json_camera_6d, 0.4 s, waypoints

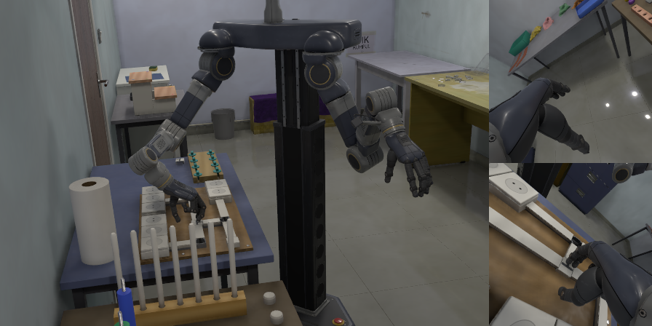R -181 171 1748, 6 94 33, 98 -12 15, 48, tips 15 17 124, 23 80 127, 6 81 127, -10 40 66, -21 39 60. L 418 60 1466, 6 94 32, -42 -27 87, 96, tips 15 12 123, 21 -106 124, 4 -106 125, -13 -107 122, -28 -104 102. Base. Camera 772, -6 -94 -33
{"right": {"position": [-0.181, 0.171, 1.748], "rotation": [-0.182, -0.311, 0.933, 0.981, -0.118, 0.153], "gripper": 0.048, "thumb": [0.015, 0.017, 0.124], "index": [0.023, 0.080, 0.127], "middle": [0.006, 0.081, 0.127], "ring": [-0.010, 0.040, 0.066], "little": [-0.021, 0.039, 0.060]}, "left": {"position": [0.418, 0.060, 1.466], "rotation": [-0.906, 0.187, -0.380, -0.419, -0.271, 0.866], "gripper": 0.096, "thumb": [0.015, 0.012, 0.123], "index": [0.021, -0.106, 0.124], "middle": [0.004, -0.106, 0.125], "ring": [-0.013, -0.107, 0.122], "little": [-0.028, -0.104, 0.102]}, "base": [0.000, 0.000, 0.000]}

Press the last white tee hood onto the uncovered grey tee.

{"right": {"position": [-0.183, 0.141, 1.738], "rotation": [-0.181, -0.308, 0.934, 0.982, -0.110, 0.154], "gripper": 0.044, "thumb": [0.015, 0.018, 0.124], "index": [0.023, 0.076, 0.126], "middle": [0.006, 0.077, 0.126], "ring": [-0.010, 0.040, 0.065], "little": [-0.021, 0.039, 0.059]}, "left": {"position": [0.419, 0.059, 1.466], "rotation": [-0.906, 0.185, -0.381, -0.419, -0.271, 0.866], "gripper": 0.096, "thumb": [0.015, 0.012, 0.123], "index": [0.021, -0.106, 0.124], "middle": [0.004, -0.106, 0.125], "ring": [-0.013, -0.107, 0.122], "little": [-0.028, -0.104, 0.102]}, "base": [0.000, 0.000, 0.000]}
